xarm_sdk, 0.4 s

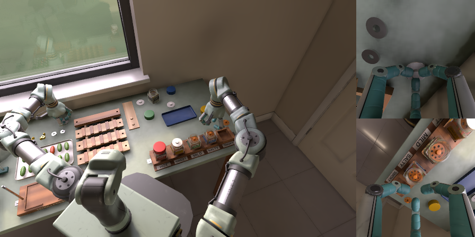R 608 -39 139, 0 -1 -100, 47 88 -1, 25, tips 0 -21 132, 17 10 132, -18 10 132. L 317 733 10, 5 5 -100, -29 96 4, 12, tips 0 15 132, 12 -7 132, -12 -7 132. Base. Camera -30 -196 929, 57 31 -76, 49 -87 1
right.set_servo_cartesian([607.5, -39.4, 139.1, -179.6, 0.3, 152.2])
right.set_gripper_position(150)
right.move_thumb(0.0, -20.8, 132.1)
right.move_index(17.5, 10.0, 132.1)
right.move_middle(-17.8, 10.4, 132.3)
left.set_servo_cartesian([317.2, 733.3, 9.7, 177.9, 3.3, -163.2])
left.set_gripper_position(74)
left.move_thumb(0.0, 15.1, 131.9)
left.move_index(12.0, -6.5, 132.2)
left.move_middle(-11.9, -6.8, 131.8)
base.move(0.0, 0.0, 0.0)

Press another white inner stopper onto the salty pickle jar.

right.set_servo_cartesian([607.7, -39.5, 139.0, -179.6, 0.3, 152.2])
right.move_thumb(0.0, -20.3, 132.1)
right.move_index(17.6, 10.1, 132.0)
right.move_middle(-17.6, 9.9, 132.2)
left.set_servo_cartesian([318.3, 715.4, 66.0, 178.0, 3.2, -167.3])
left.set_gripper_position(0)
left.move_thumb(0.0, 11.3, 129.5)
left.move_index(5.4, -2.9, 128.0)
left.move_middle(-5.7, -3.1, 127.9)
base.move(0.0, 0.1, 0.0)
